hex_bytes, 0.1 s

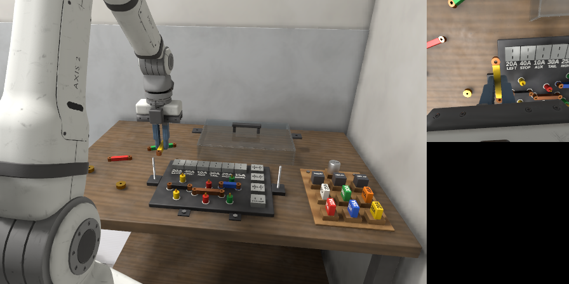R -136 361 743, 0 100 1, 100 0 -8, 11. Base. Camera 458, 0 43 90, 100 -1 0

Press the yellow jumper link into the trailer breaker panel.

7148B3856800800800FFF800800800
